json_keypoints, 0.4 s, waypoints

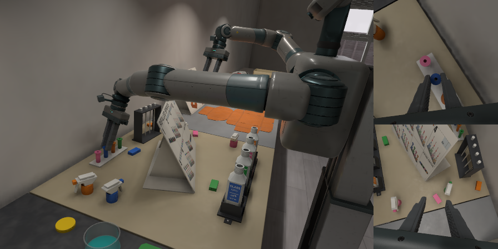R 527 -360 314, 13 32 -94, 93 -38 0, 47. L 805 117 60, 13 31 -94, 92 -38 0, 24. Base. Camera 171 917 563, 31 -88 -36, -93 -36 9
{"right": {"points": [511.4, -399.1, 426.9, 496.4, -347.8, 314.4, 558.0, -373.0, 314.4]}, "left": {"points": [789.2, 79.3, 172.3, 825.5, 108.7, 59.6, 784.7, 125.6, 59.5]}, "base": [0.0, 0.0, 0.000]}

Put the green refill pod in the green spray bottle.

{"right": {"points": [532.5, -371.3, 435.6, 517.5, -320.0, 323.1, 579.1, -345.2, 323.1]}, "left": {"points": [787.4, 80.1, 203.3, 822.4, 110.0, 90.5, 784.5, 125.7, 90.4]}, "base": [0.1, 0.0, 0.000]}
